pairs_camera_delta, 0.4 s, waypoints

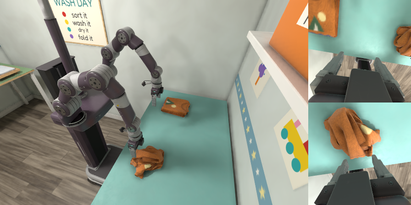R -104 282 852, 0 78 63, -32 59 -74, 73. L 16 -16 1030, 0 78 63, -32 59 -74, 94. Base. Camera 1662, 0 -78 -63

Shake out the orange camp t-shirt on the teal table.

R: position x=-12 y=+37 z=-15 rotation rx=-0.1 ry=+0.0 rz=+0.0 grip=-31 | L: position x=-1 y=+0 z=-1 rotation rx=+0.0 ry=+0.0 rz=-0.1 | base forward=+0 left=+0 turn_left=+0.0
